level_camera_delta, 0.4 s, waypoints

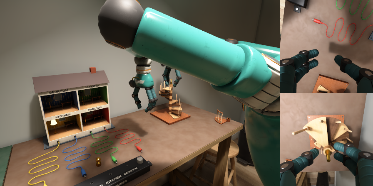R 177 201 852, -2 100 1, -57 -2 82, 29, tips 0 -24 145, 12 23 146, -12 23 146. L 13 246 619, 0 100 1, -76 0 65, 32, tips 0 25 145, 12 -23 146, -12 -24 146. Base. Camera 1183, -1 29 96, 100 2 0

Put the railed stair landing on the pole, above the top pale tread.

R520443522500500500501t500500500i500499500m500499500 L574498525499500500510t500505500i500495500m500495500 B500500500
